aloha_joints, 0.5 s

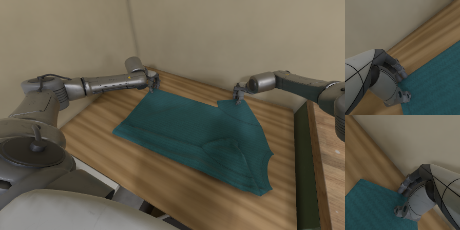R joints 85 22 -107 39 -76 28 -162, 830 -22 24, 3 1 -100, 95 32 3, 31, tips 15 27 134, 25 74 135, 6 74 135, -11 75 132. L joints 39 65 -53 92 46 -46 46, 715 442 23, 3 0 -100, -100 0 -3, 32, tips 15 -27 134, 25 -74 135, 7 -74 135, -11 -75 131. Torso joints 700. Base. Head 26 49. Camera 127 36 595, 59 28 -76, 43 -90 0
[0.686, 1.141, -0.922, 1.606, 0.801, -0.811, 0.794, 0.30, 0.015, -0.027, 0.134, 0.025, -0.074, 0.135, 0.007, -0.074, 0.135, -0.011, -0.075, 0.131, 1.477, 0.381, -1.875, 0.674, -1.330, 0.488, -2.823, 0.29, 0.015, 0.027, 0.134, 0.025, 0.074, 0.135, 0.006, 0.074, 0.135, -0.011, 0.075, 0.132, 0.700, 0.000, 0.000, 0.000, 0.449, 0.851]

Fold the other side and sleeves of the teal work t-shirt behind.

[0.682, 1.122, -0.926, 1.581, 0.792, -0.798, 0.789, 0.30, 0.014, -0.027, 0.134, 0.025, -0.074, 0.135, 0.007, -0.074, 0.135, -0.011, -0.074, 0.131, 1.461, 0.370, -1.873, 0.656, -1.329, 0.481, -2.833, 0.30, 0.015, 0.027, 0.134, 0.025, 0.075, 0.135, 0.006, 0.075, 0.135, -0.011, 0.075, 0.132, 0.700, 0.000, 0.000, 0.000, 0.450, 0.851]
